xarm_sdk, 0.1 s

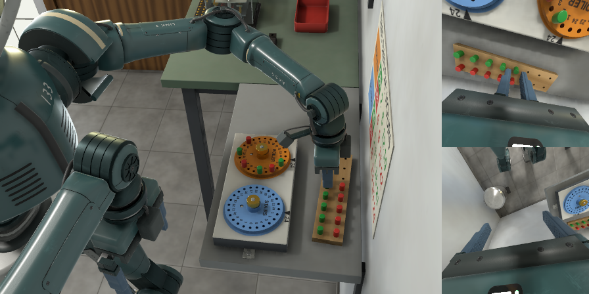R 344 -92 247, 0 0 -100, 0 100 0, 110. L 543 299 49, 6 1 -100, -19 98 0, 20. Base. Camera 653 -404 885, -31 62 -72, 93 36 -9
right.set_servo_cartesian([343.9, -91.9, 246.9, 180.0, 0.0, -180.0])
right.set_gripper_position(850)
left.set_servo_cartesian([543.1, 299.1, 48.6, 179.9, 3.7, -169.1])
left.set_gripper_position(154)
base.move(0.0, 0.0, 0.0)

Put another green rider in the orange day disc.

right.set_servo_cartesian([343.7, -92.2, 247.0, 180.0, 0.0, -180.0])
left.set_servo_cartesian([542.6, 299.6, 45.6, 179.9, 3.7, -169.1])
base.move(-0.1, 0.0, 0.0)
